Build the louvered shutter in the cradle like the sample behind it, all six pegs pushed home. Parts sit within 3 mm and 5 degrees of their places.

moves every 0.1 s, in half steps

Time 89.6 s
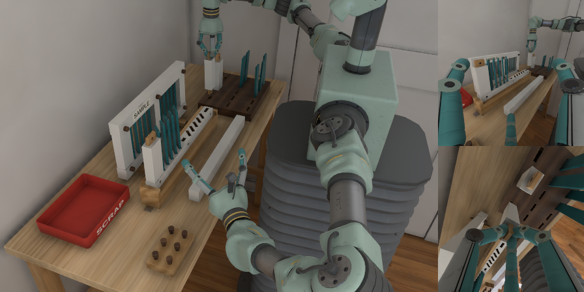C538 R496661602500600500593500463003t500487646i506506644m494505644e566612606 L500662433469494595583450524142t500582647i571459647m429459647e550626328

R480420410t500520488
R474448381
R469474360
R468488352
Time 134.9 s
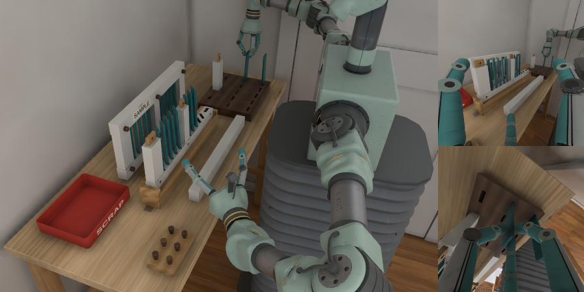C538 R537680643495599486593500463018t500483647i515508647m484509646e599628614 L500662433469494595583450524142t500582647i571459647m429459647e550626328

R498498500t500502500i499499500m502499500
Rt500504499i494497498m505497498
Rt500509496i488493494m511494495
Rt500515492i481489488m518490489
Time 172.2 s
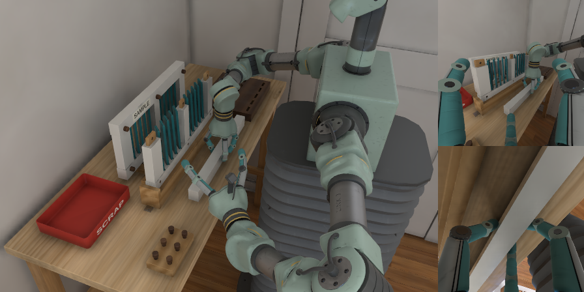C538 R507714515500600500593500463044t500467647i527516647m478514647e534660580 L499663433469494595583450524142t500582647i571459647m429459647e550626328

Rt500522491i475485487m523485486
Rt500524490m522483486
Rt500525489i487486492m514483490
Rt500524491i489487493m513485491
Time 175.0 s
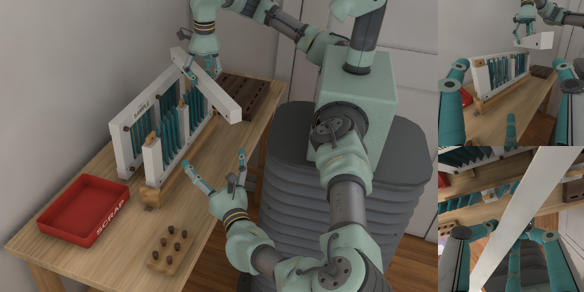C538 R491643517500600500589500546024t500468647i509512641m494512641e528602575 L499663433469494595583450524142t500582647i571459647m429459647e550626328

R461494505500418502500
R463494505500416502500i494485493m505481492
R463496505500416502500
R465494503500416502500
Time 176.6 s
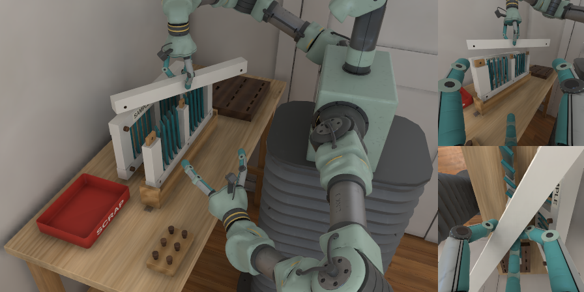C538 R475644515503600498443503582024t500468647i509512641m494512641e525595565 L499663433469494595583450524142t500582647i571459647m429459647e550626328

R487502494498418500500
R487500494498418500500i496485494m503481493
R487502494498420500500
R488510496498434500500
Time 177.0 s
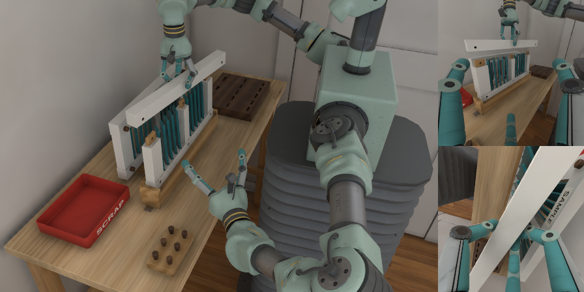C538 R472645514504600499414504551024t500468647i509512641m494512641e523593561 L499663433469494595583450524142t500582647i571459647m429459647e550626328

R492520497498452500500
R496518499498472500500
R500512502
R502504502500494500500
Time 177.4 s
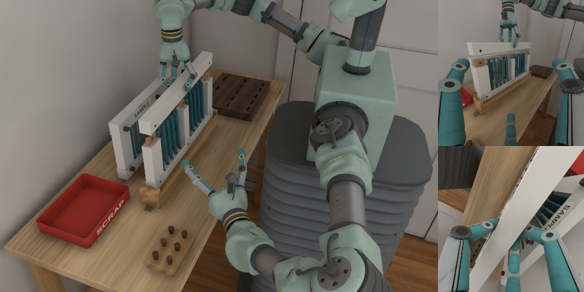C538 R471648514505600499407505537024t500468647i509511641m494512641e522595560 L499663433469494595583450524142t500582647i571459647m429459647e550626328

Rm502480494
R504496501
hold
hold
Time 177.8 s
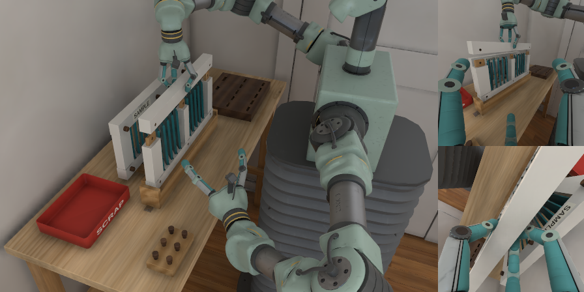C538 R471648514505600499407505536024t500467647i509511641m494511642e522595560 L499663433469494595583450524142t500582647i571459647m429459647e550626328

Ri497485495m502480493
R504498503
R504502503500500498500
R504508501
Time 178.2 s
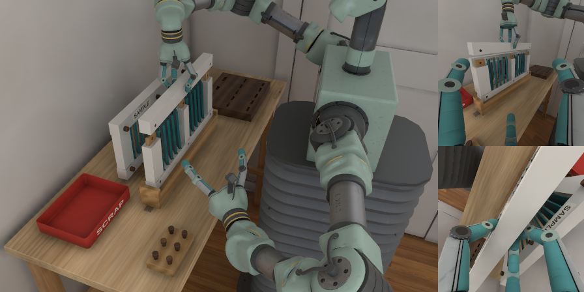C538 R471649514505600499407505536024t500467647i508511641m493511642e522595560 L499663433469494595583450524142t500582647i571459647m429459647e550626328

R504512501500502498500
R504512501500502498500
R504512501
R504512501500502498500i499485495
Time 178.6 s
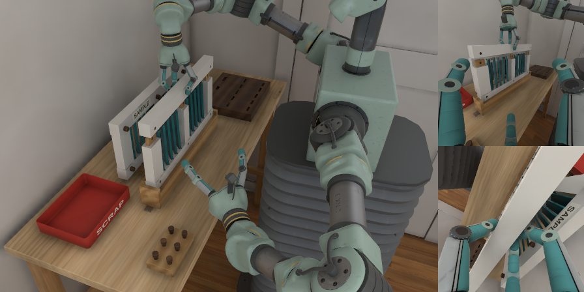C538 R471651514506600499407506537023t500467647i508511641m493511642e522596560 L499663433469494595583450524142t500582647i571459647m429459647e550626328

R504512501
R504512501
R504512501
R504512501
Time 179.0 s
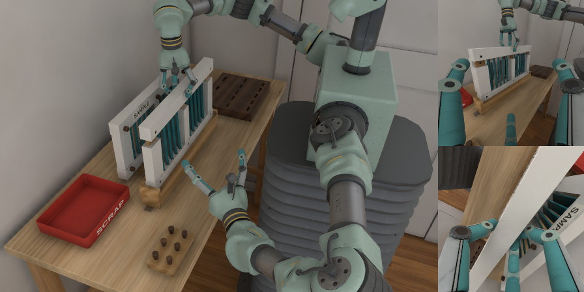C538 R471654514507600499407506537023t500467647i509511641m494511642e521598560 L499663433469494595583450524142t500582647i571459647m429459647e550626328

R504512501
R504510503
R506506503t500526489m501480493
R508502503
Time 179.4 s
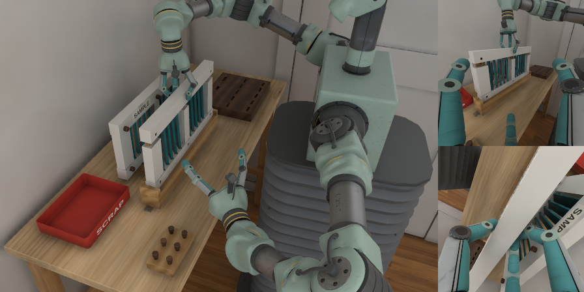C538 R471656514506600499407506537023t500467647i509511641m493511642e521599561 L499663433469494595583450524142t500582647i571459647m429459647e550626328

R510500503
R510496503
R508494503i500485496m501481494
R506490503
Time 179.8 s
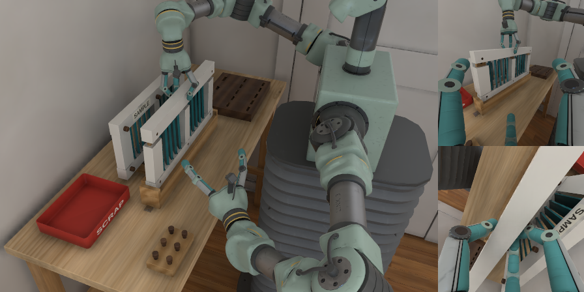C538 R472656514506600499407506537023t500467647i509510641m493510642e521599562 L499663433469494595583450524142t500582647i571459647m429459647e550626328

R502490502
R498492500
R498496500
R498502498
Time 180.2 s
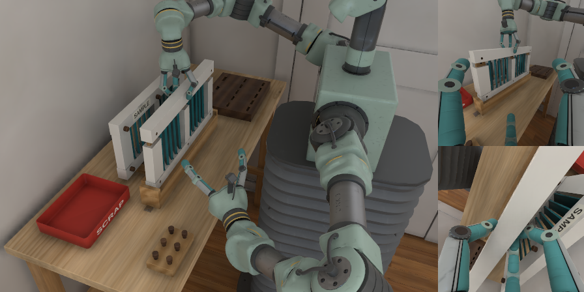C538 R472655514506600499407506537023t500467647i509510641m493510642e521599561 L499663433469494595583450524142t500582647i571459647m429459647e550626328

R500506500
R502510500
R504512501
R504512501
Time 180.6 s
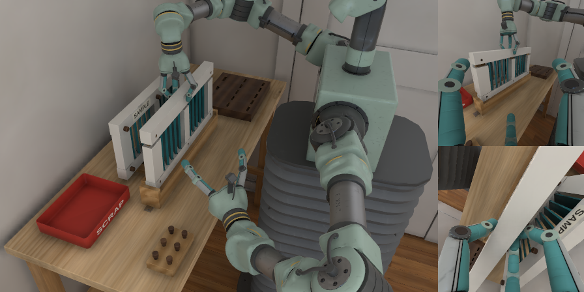C538 R471657514506600499407506537023t500467647i509510641m493510642e521600561 L499663433469494595583450524142t500582647i571459647m429459647e550626328

R504512501i501484496m500481494
R504512503
R504512503
R504510503
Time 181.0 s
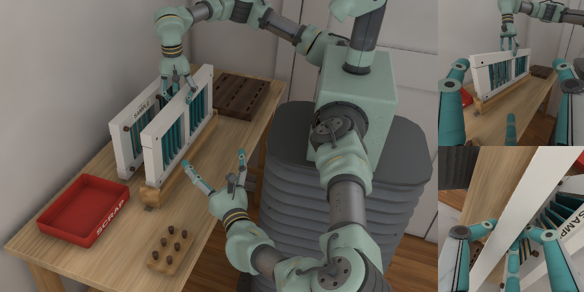C538 R471659514506600499407506537023t500466647i509510641m493510642e520601562 L499663433469494595583450524142t500582647i571459647m429459647e550626328

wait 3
R504500501t500521493i499491497m502488496
Rt500507498i500496499m501496499
Rt500499500i501500500m499500500
Rt500498500i502501500m498501500
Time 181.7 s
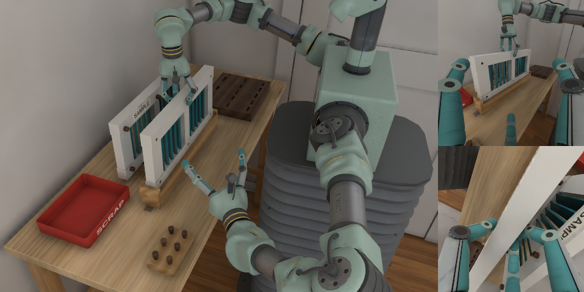C538 R471660514506600499407506537025t500465647i509511641m493511642e520602562 L499663433469494595583450524142t500582647i571459647m429459647e550626328

Rt500497500i503501500m497501500
Rt500496500i504502501m496502501
Rt500491499i519508504m478509503
Rt500494500i521508505m473511504
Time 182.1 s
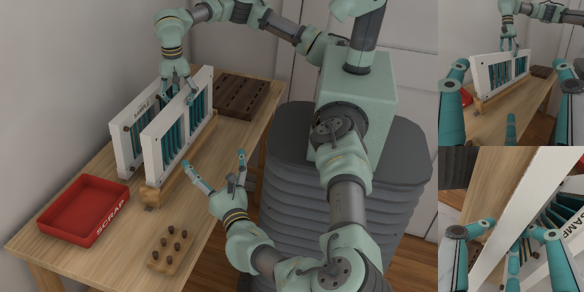C538 R471660514507600499407506537038t500460647i515514642m486514643e520602562 L499663433469494595583450524142t500582647i571459647m429459647e550626328

Rt500499500i518506504m478506503
Rt500504500i509502502m490501502
Rm498499501
hold
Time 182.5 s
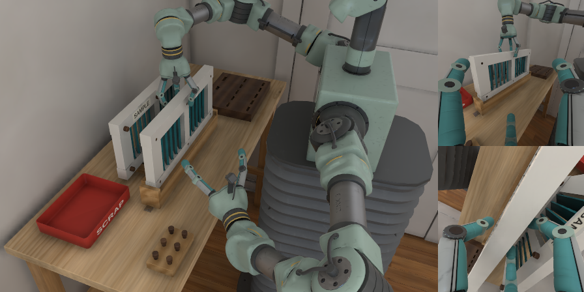C538 R472660514507600499407506537062t500460647i532519646m466520647e520602562 L499663433469494595583450524142t500582647i571459647m429459647e550626328

Rt500501500i501500500 Lt500498500i499501500m501501500
R502492502 Lt500493502i491505503m509505503
R502486502 Lt500497500i497502500m503502500
R504468501 Lt500495501i493504502m507504502
R506450503500502500500 Lt500485503i481511504m519511504
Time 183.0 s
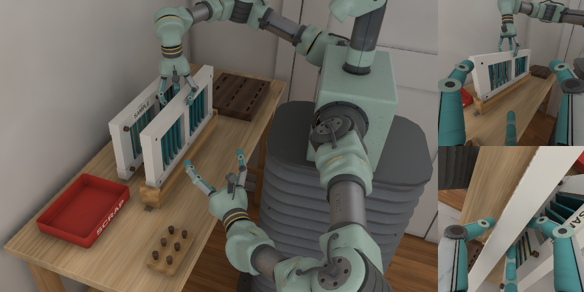C538 R471659514507600499407506537062t500461647i533519646m466520647e520601562 L499663433469494595583450524136t500577647i565462648m435462648e550626328

R516434512500506500500 Lt500498499i499501499m501501499
R530428529500514502500e525466522 Lt500501498i503498497m497498497
R557442555502526502500 Lt500503497i506496496m494496496
R578460578501536504500 Lt500499500i499500500m501500500
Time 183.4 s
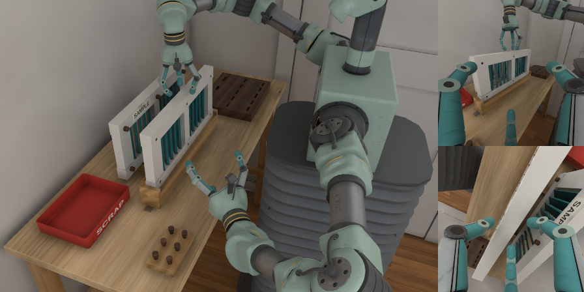C538 R474650516506600499410506542062t500461647i533519646m466520647e524596564 L499663432469494595583450523128t500573647i562464647m438464647e550626328

R596478594502544502500 Lt500483502i480512502m520512502
R603484601501548504500 Lt500494500i497502500m503502500
R605488602502550502500 Li501500498m499500498
R605488602502552502500 Lt500500499i499501499m501501499
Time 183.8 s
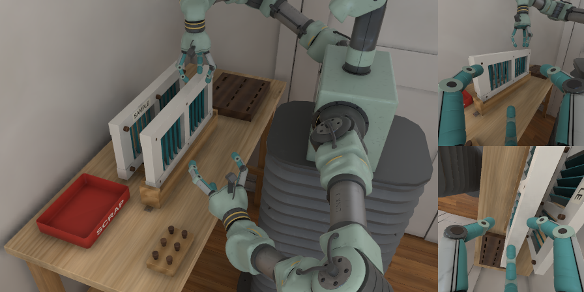C538 R488647531504600499422503562062t500461647i533519646m466520647e536595581 L500662433470494595583450524110t500564647i554469648m446469648e550626328

R605490602502552502500 Lt500485500i480512499m520512499
R605490602502552502500 Lt500497499i498501499m502501499
R605490602502550502500 Lt500494499i495502499m505502499
R603490599502548502500 Lt500502499i506496499m494496499
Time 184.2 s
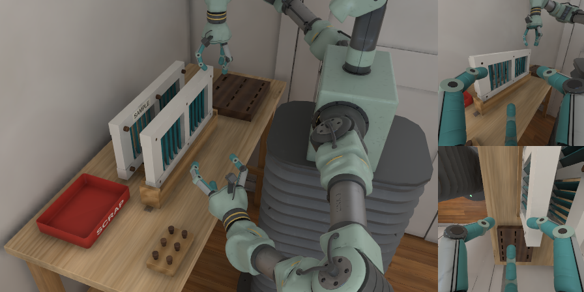C538 R503645546502600499441502581062t500461647i533519646m466520647e553597595 L499663433469494595583450524094t500557647i547473647m453473647e550626328

R593492588502542502500
R575492571502536502500
R550496545
R527496524
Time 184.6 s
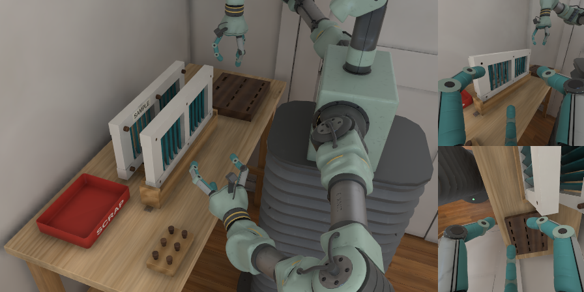C538 R515645558500600499458500591062t500461647i533519646m466520647e568599603 L500662433469494595583450524098t500557646i549472647m451472647e550626328

hold
hold
hold
hold
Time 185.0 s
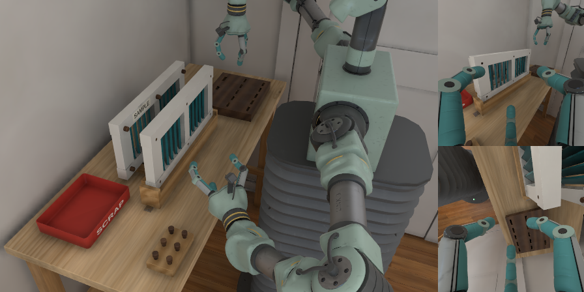C538 R516645559500600500460500592062t500461647i533519646m466520647e569600604 L499663433469494595583450524098t500557646i549472647m451472647e550627328

hold
hold
hold
L504498501
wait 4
B494496498
B483488494
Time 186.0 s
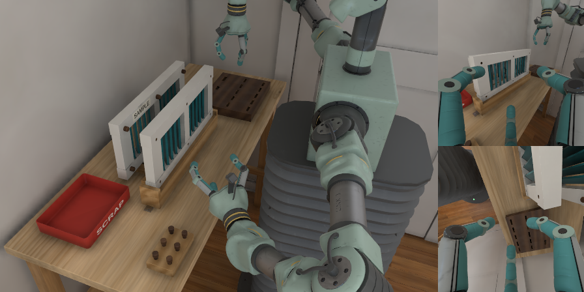C538 R517645559501600500460500592062t500461647i533519646m466520647e570600604 L500663433470494595583449523098t500557646i549472647m451472647e550626328

B470479489
B460472485
B451467482
L507494505 B447463481
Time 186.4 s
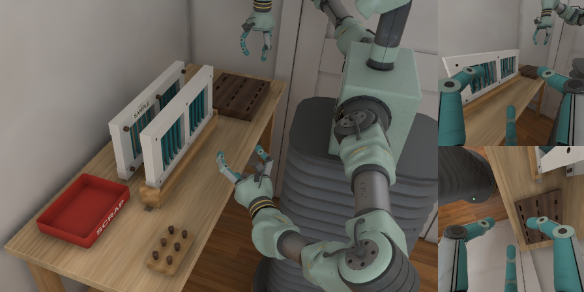C538 R542644569500600500464500593062t500461647i533519646m466520647e593600611 L519662444474494596584450520098t500557646i549471647m451472647e562626335

B446463481
B449465482
B455470483
B465475486
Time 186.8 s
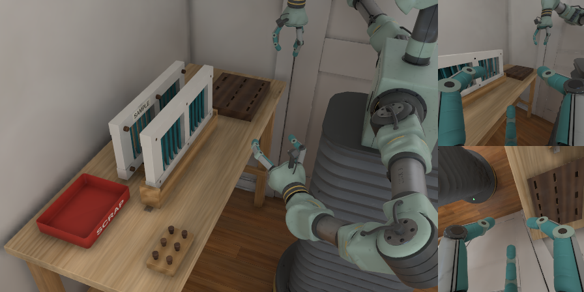C538 R567644578500600500468500595062t500461647i533519646m466520647e622600618 L539662454478494597585450516098t500557646i549471647m451472647e579627345

B477483491
B489492496
hold
hold
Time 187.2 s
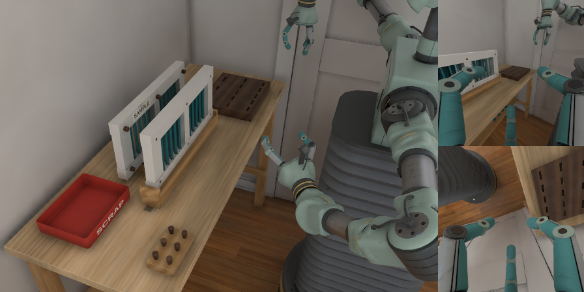C538 R575645581500600500470500595062t500461647i533519646m466520647e632600620 L545662458480494598585450515098t500557646i549471647m451472647e584627348

hold
hold
hold
hold
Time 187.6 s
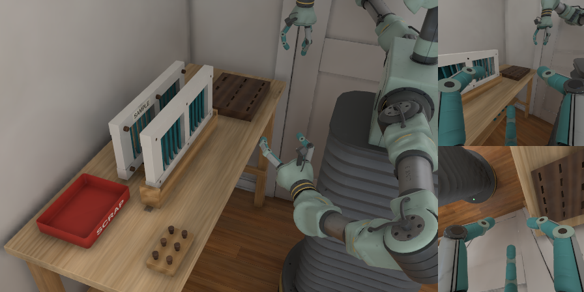C538 R575644581500600500470500595062t500461647i533519646m466520647e632600620 L545662457480494598585450515098t500557646i549471647m451472647e584626348

hold
hold
hold
hold
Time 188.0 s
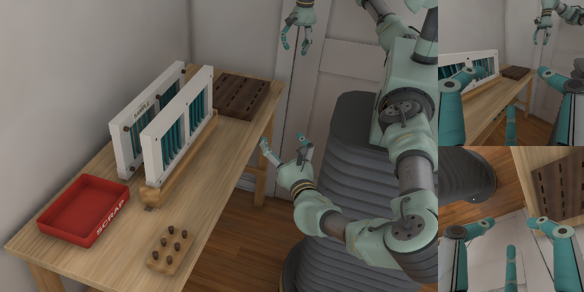C538 R575645581500600500470500595062t500461647i533519646m466520647e632600620 L545662457480494598585450515098t500557646i549471647m451472647e584627348

hold
hold
L483508494501486492500t500497500i499501500m501501500
L462518486503472482500t500491500i491505500m509505500
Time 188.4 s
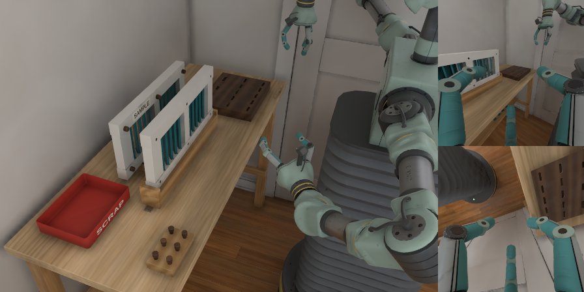C538 R575645581500600500470500595062t500461647i533519646m466520647e632600620 L545662457479494598585449515097t500557646i549472647m451472647e584627348

L437530477506456473500t500496500i497502500m503502500
L421538471507446465500t500493500i494504500m506504500
L412544467506438460500t500493500i494503500m506503500
L406548464504434456500i491505499m509505499
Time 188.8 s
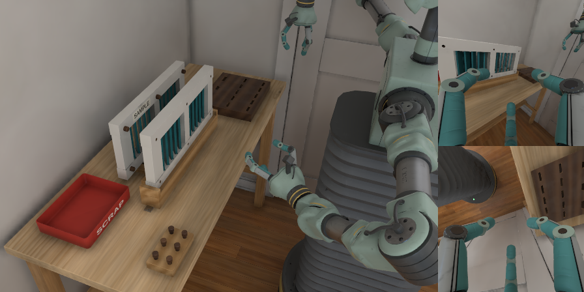C538 R575645581500600500470500595062t500461647i533519646m466520647e632600620 L531668453452497587567434535078t500546646i541476647m459476647e582629348

L404548464502432454500t500498500i498501500m502501500
L402548464501432452500t500492500i493504500m507504500
L404546464499434449500t500488500i490506500m510506500
L406544464497436447500t500488500i490506500m510506500
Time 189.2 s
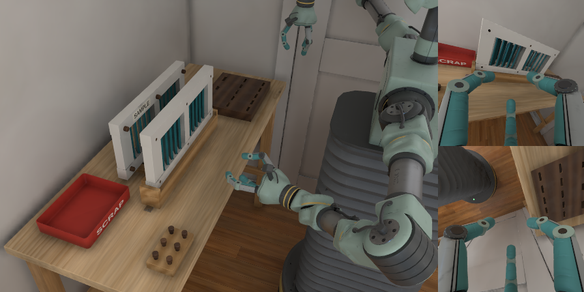C538 R575645581500600500470500595062t500461647i533519646m466520647e632600620 L515676447426511566534421551057t500536646i532482647m468482647e577632350

L410540465498440445500t500488500i490506500m510506500
L414536466496444443500t500495499i494504498m506504498
L418534468494448441500t500499500i499500500m501500500
L422530469493450438500t500496500i496502500m504502500
